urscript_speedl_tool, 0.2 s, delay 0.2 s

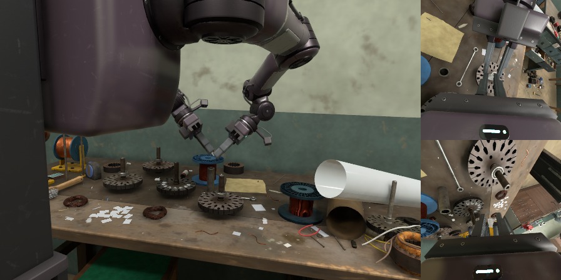R 30 194 847, -69 69 -20, -6 -33 -94, 24. L 3 182 855, 63 73 -28, 8 -41 -91, 12. Base. Camera 1123, 1 17 99, 100 -3 0

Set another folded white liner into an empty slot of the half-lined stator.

speedl(in_tool([0.024, 0.169, 0.018, 0.11, 0.50, -1.09]), a=5) # right
rq_move(199) # right
speedl(in_tool([-0.011, -0.122, -0.047, 0.14, -0.33, 1.18]), a=5) # left
rq_move(234) # left
set_base([0.000, 0.000, 0.00])
